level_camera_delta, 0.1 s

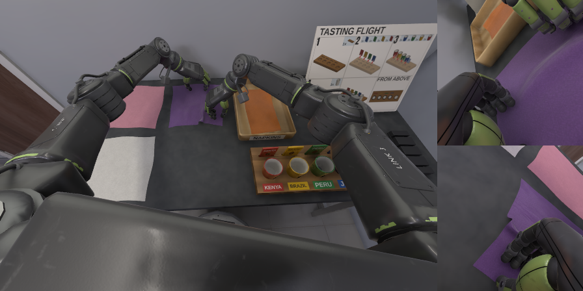R -1 523 440, 10 100 1, -99 10 -4, 16, tips 15 31 125, 21 63 126, 4 62 125, -13 62 122, -28 65 109. L -94 523 599, 3 97 23, -100 4 -4, 53, tips 15 -13 125, 21 -81 125, 4 -81 125, -13 -81 121, -27 -83 109. Base. Head 10 60. Camera 540, 0 87 50, 100 0 0

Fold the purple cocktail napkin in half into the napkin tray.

R503501500500500499499t500500500i500497499m500500499r500500500l500500500 L500500500500500500499t500501500i500500500m500500500r500500500l500500500 B500500500 E500500
